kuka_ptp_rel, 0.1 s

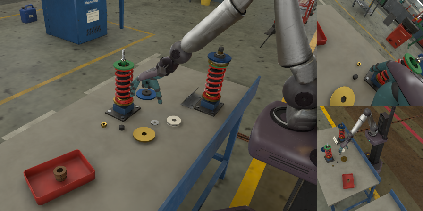R joints -11 30 -2 110 13 3 -13, 566 104 938, 0 0 -100, 98 17 0, 96, tips 15 -13 123, 23 106 124, 6 106 125, -10 40 66, -22 39 60. Torso joints 694. Base. Camera 65 869 1502, 42 -72 -55, -84 -54 7

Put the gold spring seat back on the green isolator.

PTP_REL {A1 0.99, A2 3.39, A3 1.20, A4 -0.25, A5 -0.54, A6 -3.17, A7 -0.07}
